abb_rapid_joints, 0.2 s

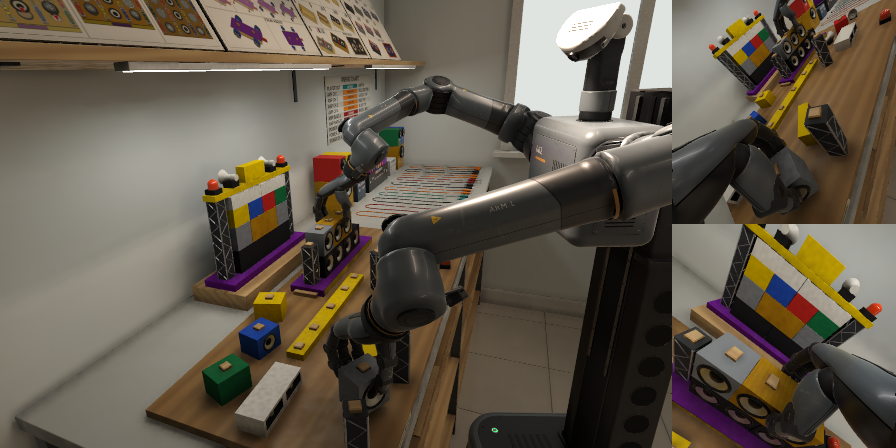R joints 107 52 -101 86 -103 65 -98, 638 -86 142, 1 2 -100, 94 -33 0, 45, tips 16 15 124, 26 77 125, 6 77 125, -15 77 121. L joints 92 96 -109 91 143 -48 -63, 548 435 79, 0 0 -100, -63 78 -1, 45, tips 17 -16 123, 26 -77 125, 6 -77 125, -15 -77 121. Torso joints 630. Base. Camera 539 950 508, 8 -94 -34, -100 -7 -5
T_ROB_R: MoveAbsJ [106.6,51.7,-101.4,86.4,-102.9,65.0,-98.2], vmax, fine, tool0;
T_ROB_R: g_MoveTo 45.5;
T_ROB_R: Set_thumb [16.4,14.8,123.6];
T_ROB_R: Set_index [26.2,76.6,124.7];
T_ROB_R: Set_middle [5.6,76.9,124.6];
T_ROB_R: Set_ring [-15.3,76.9,120.8];
T_ROB_L: MoveAbsJ [92.4,96.1,-108.8,91.1,142.7,-47.8,-62.9], vmax, fine, tool0;
T_ROB_L: g_MoveTo 44.7;
T_ROB_L: Set_thumb [17.0,-15.7,123.5];
T_ROB_L: Set_index [26.3,-77.0,124.6];
T_ROB_L: Set_middle [5.6,-76.9,124.7];
T_ROB_L: Set_ring [-15.2,-76.6,120.9];
Set_torso [629.8];
Set_base [0.0,0.0,0.0];

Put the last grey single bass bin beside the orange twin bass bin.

T_ROB_R: MoveAbsJ [106.4,51.6,-101.6,86.5,-103.1,64.9,-98.0], vmax, fine, tool0;
T_ROB_R: g_MoveTo 47.0;
T_ROB_R: Set_thumb [16.5,14.1,123.5];
T_ROB_R: Set_index [26.2,77.3,124.5];
T_ROB_R: Set_middle [5.6,77.6,124.6];
T_ROB_R: Set_ring [-15.3,77.6,120.8];
T_ROB_L: MoveAbsJ [96.0,98.9,-106.3,92.6,139.4,-52.6,-57.8], vmax, fine, tool0;
T_ROB_L: g_MoveTo 30.2;
T_ROB_L: Set_thumb [18.2,-35.4,119.7];
T_ROB_L: Set_index [25.3,-66.6,122.8];
T_ROB_L: Set_middle [5.6,-70.6,123.6];
T_ROB_L: Set_ring [-15.2,-73.8,121.3];
